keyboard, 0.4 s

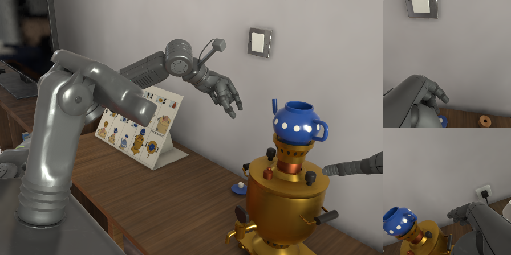R 267 247 452, -37 48 80, 92 7 38, 96, tips 15 -12 123, 21 106 124, 4 106 125, -13 107 122, -28 104 102. L 134 312 880, 55 80 -23, -40 1 -92, 33, tips 15 -13 125, 15 -79 125, 6 -44 74, -10 -40 66, -21 -39 60. Camera 652, 1 39 92, 100 -4 0

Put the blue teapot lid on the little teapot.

L> a16 f80 w45 k2 q7 l6
